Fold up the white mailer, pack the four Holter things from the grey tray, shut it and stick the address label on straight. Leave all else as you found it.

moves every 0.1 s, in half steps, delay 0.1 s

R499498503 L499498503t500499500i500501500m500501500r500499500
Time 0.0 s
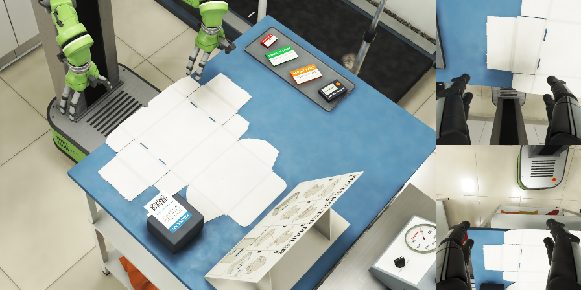C557 R430857511500600500563500578126t518426647i518574647m482574647r482426647e405821580 L520863558500600500437500422126t518574647i518426647m482426647r482574647e486826622

R518498491496500497500t500506500i500494500m500494500r500506500 L515496490496500495500t500494500i500506500m500506500r500494500
R547496473493500490500t500512500i500489500m500489500r500511500e512508474 L537494471489500487500t500488500i500512500m500512500r500488500e504502494
R568494458489500487500t500511500i500489500m500489500r500511500e517508463 L556492455485500483500t500489500i500512500m500512500r500488500e507496492
R573494453489500486500t500509499i500490499m500490499r500510499 L561494451484500481500t500491500i500511500m500511500r500489500
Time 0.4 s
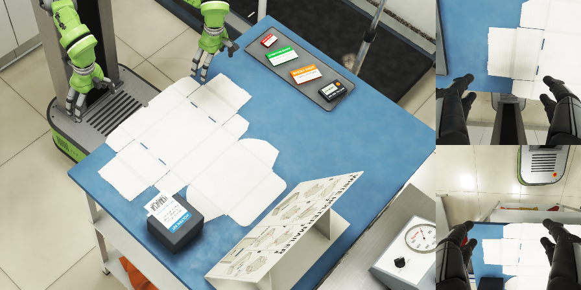C557 R436856508504600497563500578114t518435647i518565647m482565647r482435647e406822577 L525862554505600496437500422114t518565647i518435647m482435647r482565647e487826621

R574494455486500485500t500506500i500489500m500489500r500511500 L561494451484500481500t500494500i500511500m500511500r500489500
R574492455486500485500t500505500i500489500m500489500r500511500 L561492452483500479500t500495500i500511500m500511500r500489500
R572492456488500484500t500506500i500488500m500488500r500512500 L545492465486500485500t500495500i500511500m500511500r500489500
R571492454488500484500t500507500i500489500m500489500r500511500 L522494485t500493500i500511500m500511500r500489500
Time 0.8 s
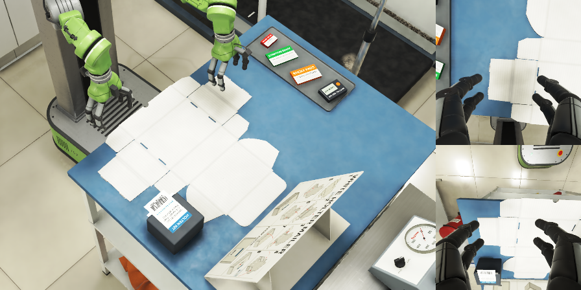C557 R452856498513599489563500578093t518443647i518552647m482552647r482448647e411825569 L538861543518597486437501422092t518556647i518448647m482448647r482552647e490825616

R555492467489500487500t500508500i500489500m500489500r500511500 Lt500492500i500511500m500511500r500489500
R526494485t500508500i500488500m500488500r500512500 Lt500491500i500512500m500512500r500488500
R506496499t500508500i500488500m500488500r500512500 Lt500491500i500512500m500512500r500488500
Rt500509500i500488500m500488500r500512500 Lt500491500i500512500m500512500r500488500
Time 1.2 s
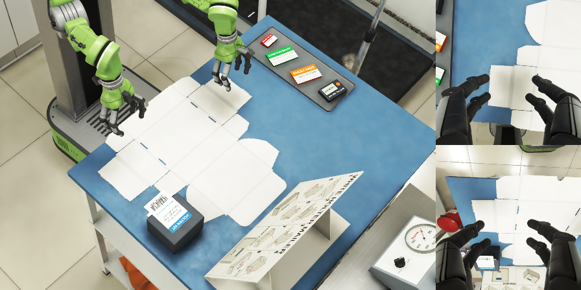C557 R461855492519597484563500578070t518453647i518539647m482539647r482461647e415827563 L539861542520597484437500422069t518547647i518462647m482462647r482538647e491825616

R500498504499500498500t500509500i500488500m500488500r500512500 Lt500492500i500511500m500511500r500489500
Rt500511500i500488500m500488500r500512500 Lt500490500i500506500m500506500r500494500
Rt500512500i500494500m500494500r500506500 Lt500488500i500504500m500504500r500496500
Rt500512500i500494500m500494500r500506500 L500498504t500495499i500502499m500502499
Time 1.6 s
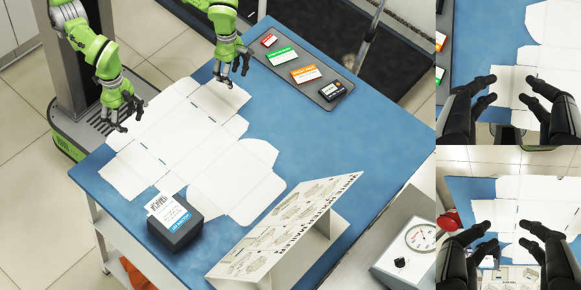C557 R461855492520597484563500578044t518465647i518525647m482525647r482475647e415827563 L539861542520597484437500422046t518535647i518473647m482473647r482527647e491825616

Rt500512500i500496500m500496500r500504500 Lt500493498i500513496m500513496r500487496
Rt500503499i500492498m500492498r500508498 Lt500497500i500501500m500501500r500499500
Rt500511496i500480493m500480493r500520493 Lt500495499i500506499m500506499r500494498
Rt500501500i500499500m500499500r500501500 Lt500489498i500511497m500511497r500489497
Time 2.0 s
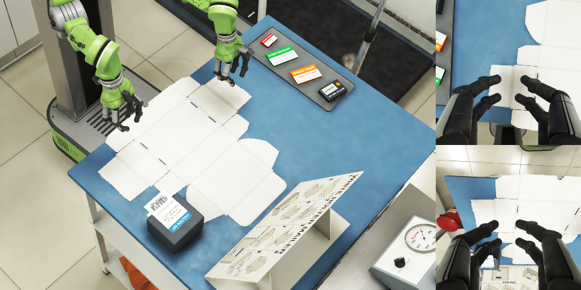C557 R461855492520597484563500578026t518476646i518518646m482518646r482482646e415827563 L539861542520597484437500422032t518527646i518479645m482479645r482521646e491825616

R499496503t500508499i500493498m500493498r500507498 Lt500499501i500496501m500496501r500504501
R498488501t500499502i500510503m500510503r500490503e500484500 L499488503t500502501i500492502m500492502r500508502e502494499
R499474503e500470500 L499474503e501480497
R499466503e500464500 L499464503e502468499
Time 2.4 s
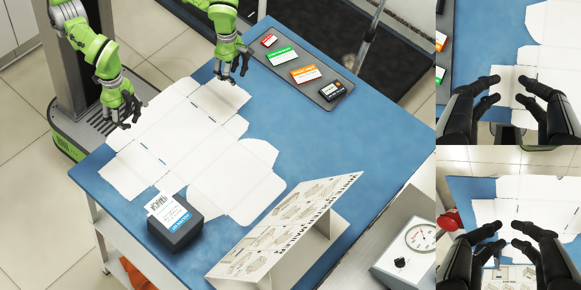C557 R461853492520597484563500578016t518482646i518514645m482514645r482486645e415826563 L539860542520597484437500422032t518525646i518477646m482477646r482523646e491824616

R499470503e500472500 L500472504e500470500
R499486503
hold
hold
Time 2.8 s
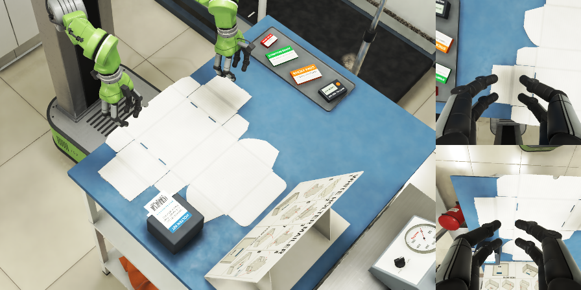C557 R461849492520597484563500578023t518481647i518519646m482519646r482481646e415821563 L539855543520597484437500422036t518526646i518474647m482474647r482526647e491819616

hold
hold
B500498499
B503490496
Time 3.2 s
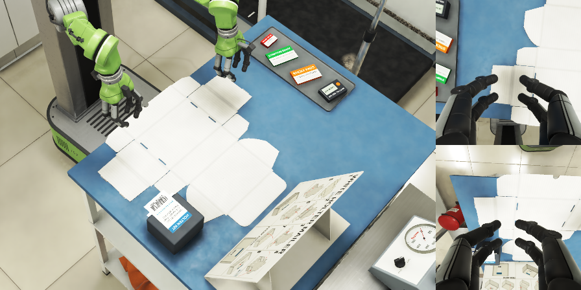C557 R461849492520597484563500578023t518481647i518519646m482519646r482481646e415821563 L539855542520597484437500422036t518526646i518474647m482474647r482526647e491820616

B506476492
B509463487
B510455484
B511453483
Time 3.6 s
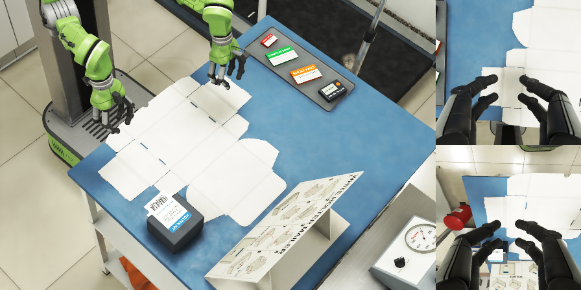C557 R454848482519597483565501576023t518481647i518519646m482519646r482481646e410821555 L533855531519597483435499424036t518526646i518474647m482474647r482526647e487819607

B510458485
B507470489
B503486495
hold
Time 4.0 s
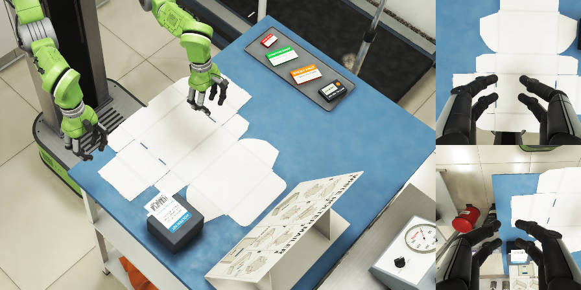C557 R439850463520597484568499573023t518480647i518519646m482519646r482481646e399821541 L520856509519597483432501427036t518526646i518474647m482474647r482526647e478820589

hold
hold
hold
hold
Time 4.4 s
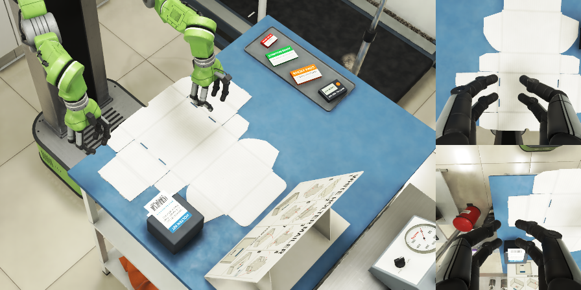C557 R441848468519597482568501574023t518480647i518519646m482519646r482481646e398821540 L522855513518597482432499426036t518526646i518474647m482474647r482526647e478820589

hold
hold
hold
hold
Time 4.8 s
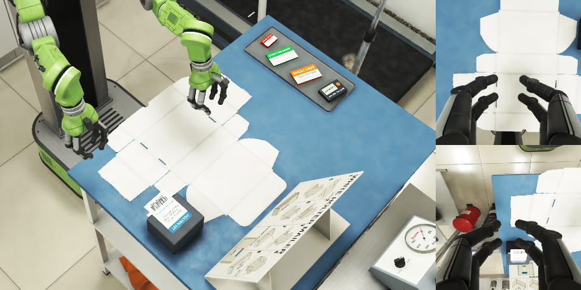C557 R440849465519597483568499574023t518480647i518519646m482519646r482481646e398821540 L521855510519597483432500427036t518526646i518474647m482474647r482526647e477820588

hold
hold
R497500499 L500500500501498497500
L504500500500494496500
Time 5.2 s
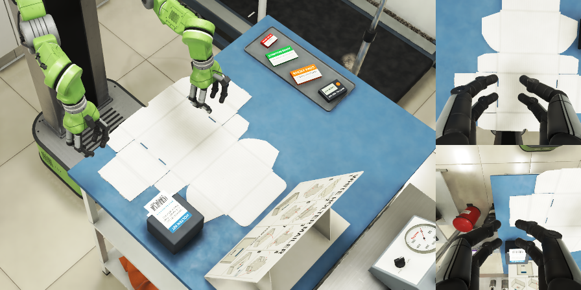C557 R440849466519597483568500574023t518480647i518519646m482519646r482481646e398821540 L522855512519597483432500426036t518526646i518474647m482474647r482526647e477820588

L512502506500492491500
L518502509497488486500
L522502514496484482500
L527500514496480478500
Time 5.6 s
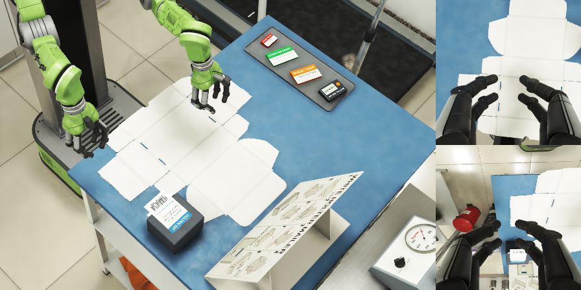C557 R440849466519597483568500574023t518480647i518519646m482519646r482481646e398821540 L524856512527595484438504422036t518526646i518474647m482474647r482526647e477820589

L531496514494476474500
L535492512491474469500
L537488513488472466500
L538482515483472461500
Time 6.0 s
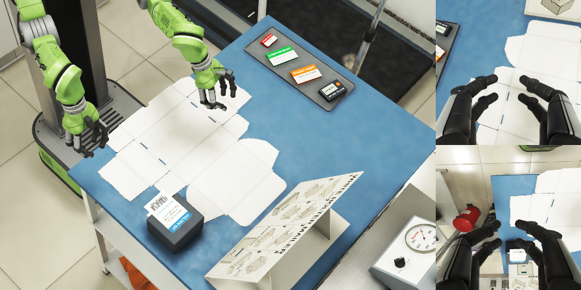C557 R440849466519597483568500574023t518480647i518519646m482519646r482481646e398821540 L532855514547587486453511412036t518526646i518474647m482474647r482526647e474823591

Re501502497 L537470513479474457500e477510522
L534460510475476454500
L528450507470478452500
L520444504465484450500
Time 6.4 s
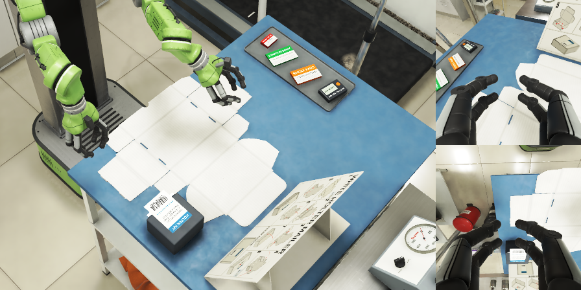C557 R440849466519597483568500574023t518480647i518519646m482519646r482481646e398821540 L540848516573567485473508404036t518526646i518474647m482474647r482526647e470825595

L510434497459490449500
L498422492456498446500
L488410490456508441500
L490406494468520438500
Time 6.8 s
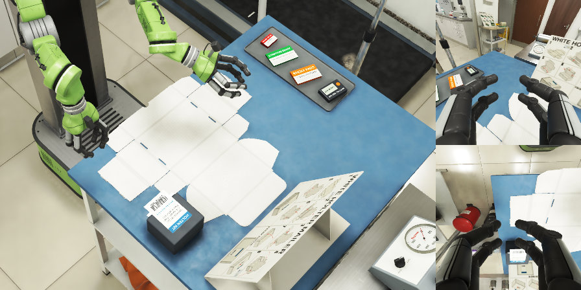C557 R440849466519597483568500574023t518480647i518519646m482519646r482481646e398821540 L542833515592531475478488403036t518526646i518474647m482474647r482526647e465830602

L498412501490528434500
L498426505511530430500
L486444503524534431500
L470466497532536433500
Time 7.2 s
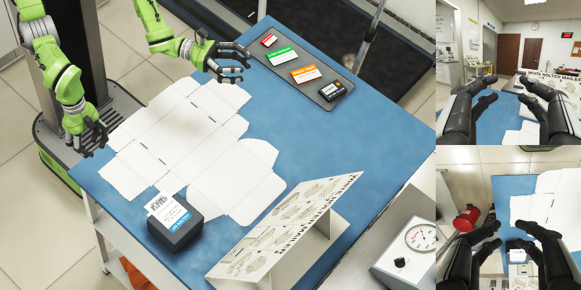C557 R440849466519597483568500574023t518480647i518519646m482519646r482481646e398821540 L541815513589488457456500410036t518526646i518474647m482474647r482526647e462834612

L454490493539538439500
L441518493546540444500
L433546495552540451500
L430568494558540454500
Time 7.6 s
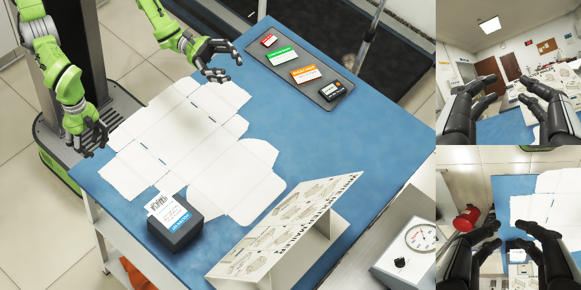C557 R440849466519597483568500574023t518480647i518519646m482519646r482481646e398821540 L530814511565473429443544431036t518526646i518474647m482474647r482526647e459836624

L439576479562538454500
L454572456565538451500
L467566441567538445500
L479564443567538445500
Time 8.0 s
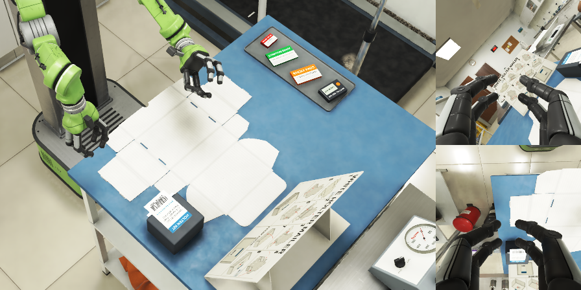C557 R440849466519597483568500574023t518480647i518519646m482519646r482481646e398821540 L518829503537493407452584474036t518526646i518474647m482474647r482526647e457837630

L487568460565538446500
L494566478562538450500
L503566496561536452500
L510564511560536455500
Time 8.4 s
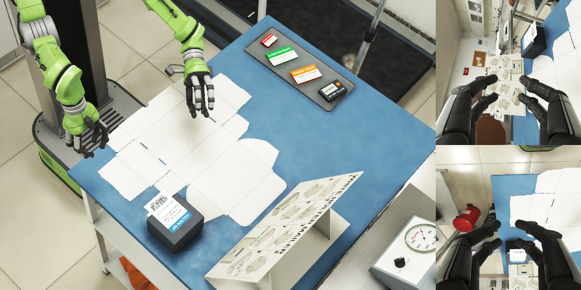C557 R440849466519597483568500574023t518480647i518519646m482519646r482481646e398821540 L515845495516526405486596524036t518526646i518474647m482474647r482526647e463835621

L517562525560536460500
L521556539558534463500
L527548547555534467500
L529542555552532470500
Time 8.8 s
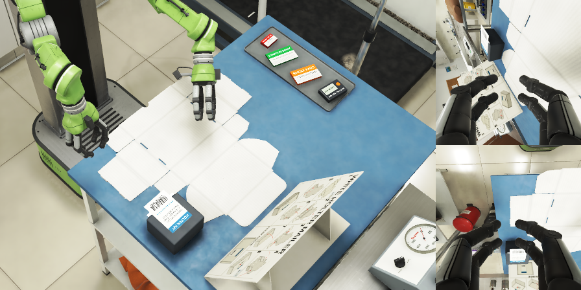C557 R440849466519597483568500574023t518480647i518519646m482519646r482481646e398821540 L518858501506559420521578559036t518526646i518474647m482474647r482526647e469833614

L532532560551530473500
L531524565549528476500
L534516566543526479500
L531510565540524483500
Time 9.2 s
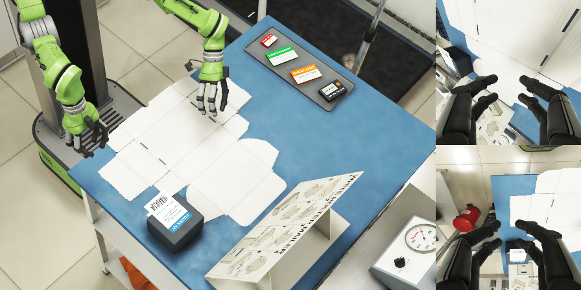C557 R440849466519597483568500574023t518480647i518519646m482519646r482481646e398821540 L525865514505582443547548574036t518526646i518474647m482474647r482526647e474830609

L530506561538522486500
L527500556534520488500
L524498550531516490500
L519494544525514492500
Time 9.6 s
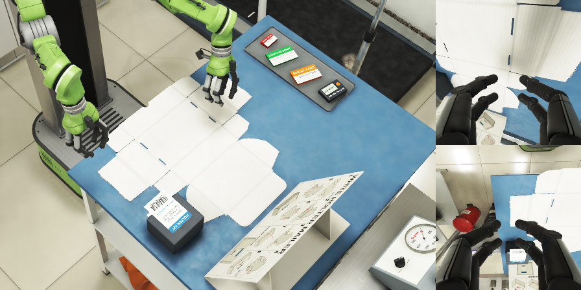C557 R440849466519597483568500574023t518480647i518519646m482519646r482481646e398821540 L531867527507593464563524574036t518526646i518474647m482474647r482526647e478827607

L516496537520512495500
L512496530516508497500
L508496521512506497500
L503496512
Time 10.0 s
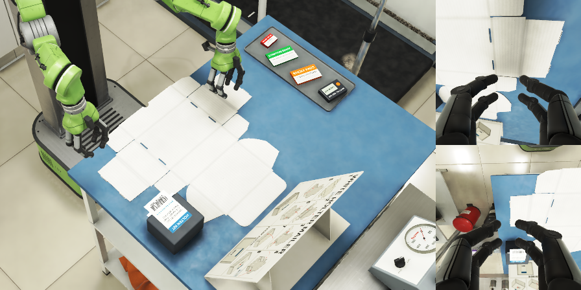C557 R440849466519597483568500574023t518480647i518519646m482519646r482481646e398821540 L534866534508597477569512572036t518526646i518474647m482474647r482526647e480825605

L501498506
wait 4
L498498501
hold
L498498501
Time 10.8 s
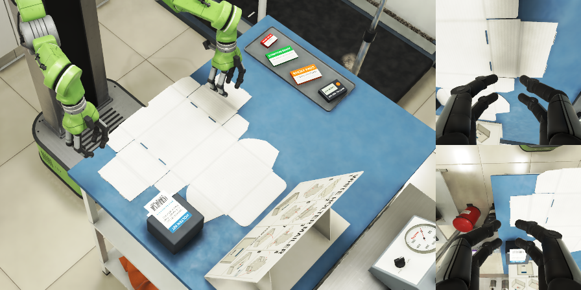C557 R440849466519597483568500574023t518480647i518519646m482519646r482481646e398821540 L535866535508597478569510571036t518526646i518474647m482474647r482526647e480825605

L498498501
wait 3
R496502500499500503500
R490506498498500505500
R481514494494498512500
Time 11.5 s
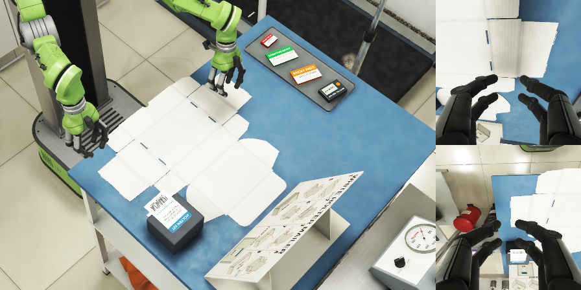C557 R440849465518597482568501574023t518480647i518519646m482519646r482481646e398821540 L534866535508597478569510571036t518526646i518474647m482474647r482526647e480825605

R472520489493498517500
R462526485489496523500
R451528482486494531500
R441532480485492538500
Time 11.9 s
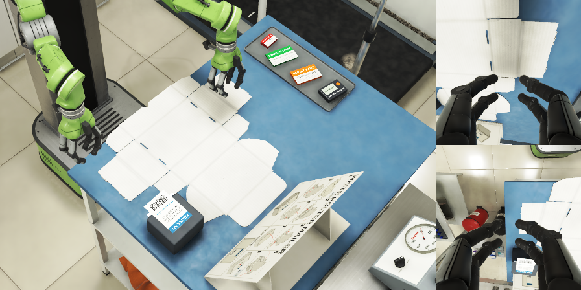C557 R433854462506597477565514575023t518480647i518519646m482519646r482481646e398822541 L534866535508597478569510571036t518526646i518474647m482474647r482526647e480825605

R433530477484490545500
R423528475483486553500
R416520474482482560500
R414510475481478567500e497520517 Le502498499
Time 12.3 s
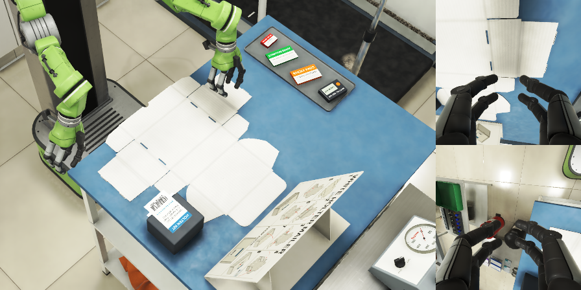C557 R418860457477591466549541577023t518480647i518520646m482520646r482480646e398824543 L534866535508597478569510571036t518526646i518474647m482474647r482526647e480825605

R416496474483474575500e495520518
R422482473485468583500e494518521
R433466472486464589500e493518521 Le502498499
R449452473487460597500e490518525
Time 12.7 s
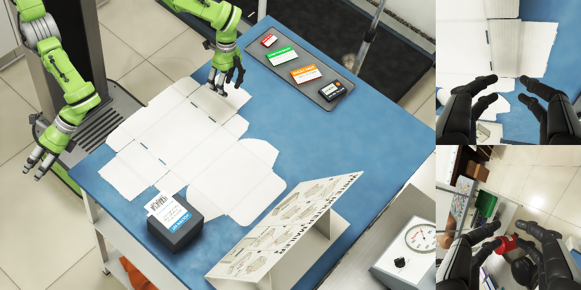C557 R401858450443564449504565576023t518480647i518520646m482520646r482480646e396827547 L534866535508597478569510571036t518526646i518474647m482474647r482526647e480825605

R474440475491456605500e488516526
R506434479494452612500e486518527 Le502498499
R542434486496450620500
R580442495497448626500
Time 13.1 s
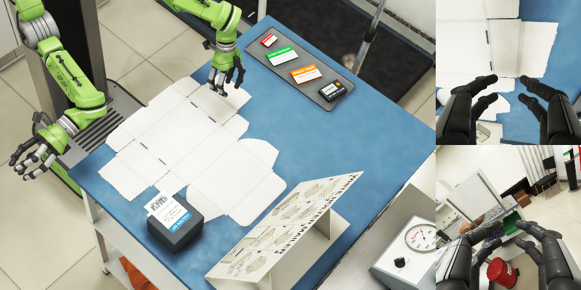C557 R397845444434513426438546563023t518480647i518520646m482520646r482480646e394830553 L534866535508597478569510571036t518526646i518474647m482474647r482526647e480825605

R617462508499446631500
R647490524499444636500
R670522540499438631500
R654538534503436589500
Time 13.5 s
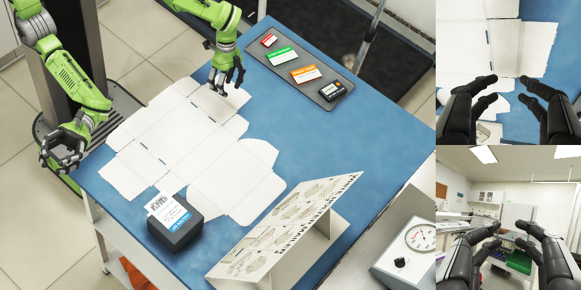C557 R424838446478469408410470532023t518480647i518520646m482520646r482480646e390833558 L535866535508597478569510571036t518526646i518474647m482474647r482526647e480825605

R617534517516440532500
R587518505528444493500
R579510506534444479500
R581506516535446481500
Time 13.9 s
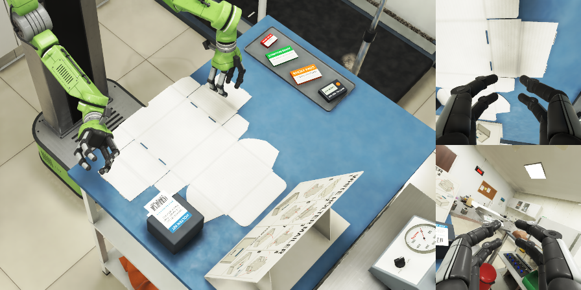C557 R449844449522478405414450491023t518480647i518520646m482520646r482480646e386833563 L535866535508597478569510571036t518526646i518474647m482474647r482526647e480825605

R594504523530446499500
R607504528519446520500
R610510533510446535500
R607514541505446542500
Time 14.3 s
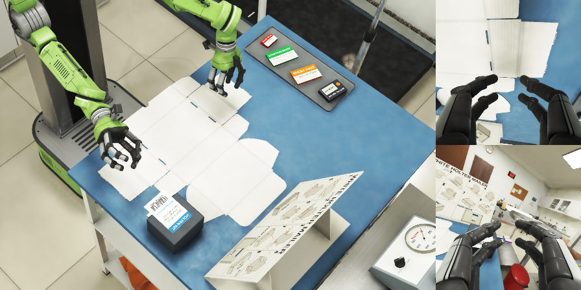C557 R469847454555496417426452453023t518480647i518520646m482520646r482480646e385832564 L534866535508597478569510571036t518526646i518474647m482474647r482526647e480825605

R596516547499446547500e518512478 Le502502499
R591514554491442551500e524494471
R576518556486442554500e527488469
R558524554482444555500e526492467 Le500502500
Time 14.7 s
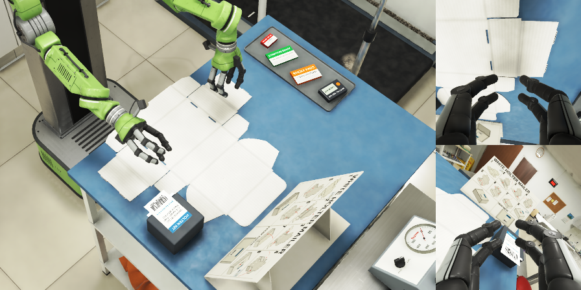C557 R489852464579518442468431435023t518480647i518520646m482520646r482480646e389834560 L535866535508597478569510571036t518526646i518474647m482474647r482526647e480825605

R545526552478444555500e530488465 Le502504499
R534532543471442559500e534484459 Le501504497
R525536532460436564500
R512536521453434567500
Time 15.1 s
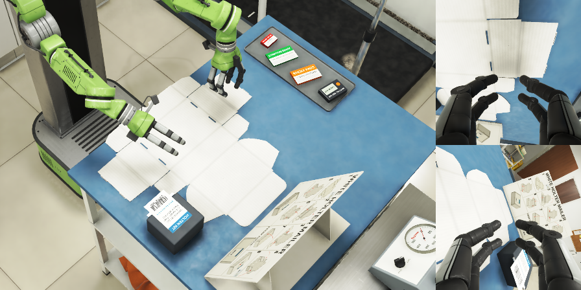C557 R498859474584544468523418448023t518480647i518520646m482520646r482480646e394832554 L534866535508597478569510571036t518526646i518474647m482474647r482526647e480825605

R498532514452432566500
R486524509455434559500
R476518505460436555500
R470514501465438552500
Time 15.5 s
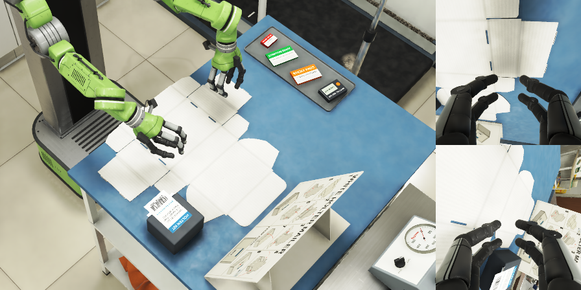C557 R497867477570570486571429497023t518480647i518520646m482520646r482480646e401829545 L535866535508597478569510571036t518526646i518474647m482474647r482526647e480825605

R465504497470442548500
R462500496474446544500
R462496496477450540500
R463492493482454536500
